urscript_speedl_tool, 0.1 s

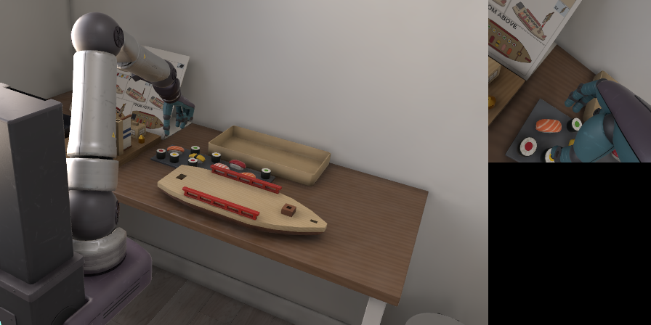R -160 615 1390, -4 100 1, 42 1 91, 60, tips 15 9 125, 24 84 125, 6 84 125, -10 40 66, -22 39 60. Base. Camera 721, 5 46 89, 100 -10 0

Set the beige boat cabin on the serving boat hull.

speedl(in_tool([0.239, 0.044, -0.001, -0.01, -0.05, 0.01]), a=5)
rq_move(96)
set_thumb([0.000, 0.000, 0.000])
set_index([0.000, 0.000, 0.000])
set_middle([0.000, 0.000, 0.000])
set_ring([0.000, 0.000, 0.000])
set_little([0.000, 0.000, 0.000])
set_base([0.000, 0.000, 0.00])
